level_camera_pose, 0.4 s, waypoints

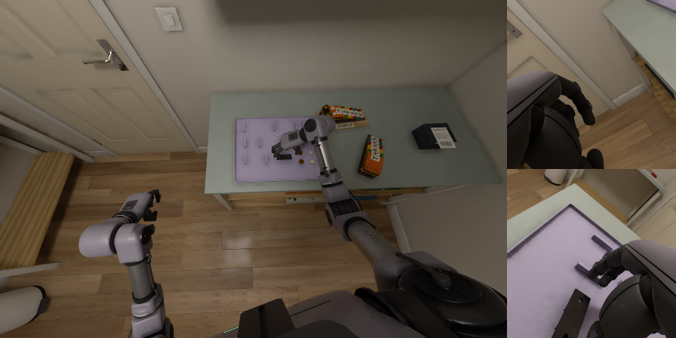R 154 725 361, -1 100 0, -100 -1 -4, 91, tips 15 -6 124, 25 99 125, 5 100 125, -11 40 66, -27 37 59. L -359 638 95, 0 100 0, 15 0 -99, 15, tips 15 -25 109, 23 -67 109, 5 -43 74, -11 -40 66, -27 -38 59. Base. Head -17 69. Camera 784, 0 93 36, 100 0 0
R538681340499600500400499496091t500500500i500500500m500500500r500500500l500500500 L410659274500600500515500401015t500500500i500500500m500500500r500500500l500500500 B500500500 E500500

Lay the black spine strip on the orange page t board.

R538689340499600500400499496091t500499500l500500499 Li501500500 E501500
